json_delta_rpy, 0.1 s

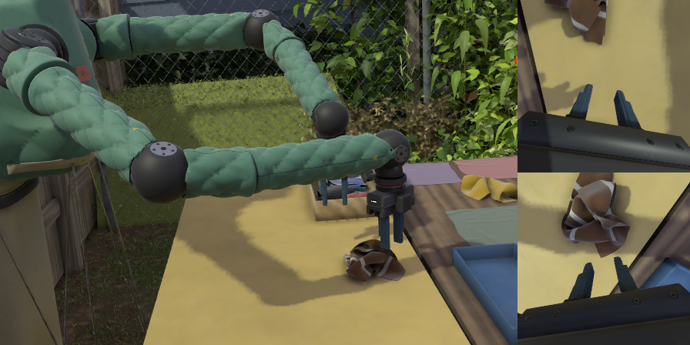R 907 -390 91, 0 1 -100, 73 68 0, 35. L 795 -190 127, 0 0 -100, -99 10 0, 38. Base. Camera 709 -1861 679, -6 96 -27, 100 4 -8

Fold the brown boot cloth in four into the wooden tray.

{"right": {"position": {"x": 1.9, "y": 0.7, "z": -8.4}, "rotation": {"roll": 0.0, "pitch": -0.2, "yaw": 3.0}}}
